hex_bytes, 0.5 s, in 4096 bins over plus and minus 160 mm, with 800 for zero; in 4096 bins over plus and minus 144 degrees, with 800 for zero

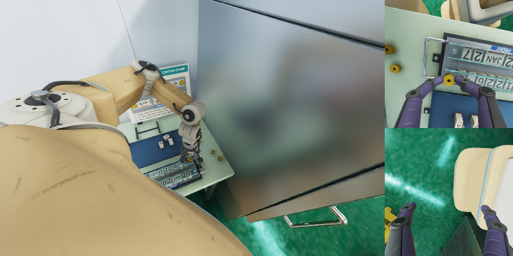R 210 923 -297, 0 100 0, -73 0 68, 126, tips 0 -74 146, 0 74 147. L -9 603 294, 0 100 0, -83 0 -56, 20, tips 0 19 146, 0 -18 146. Base. Head 43 50. Camera 1519, 0 77 64, 100 0 0

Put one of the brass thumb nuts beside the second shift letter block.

8008008008008008000008008008008008008007FE7F88097FF8008A3F5C800800800800800800800800800800800
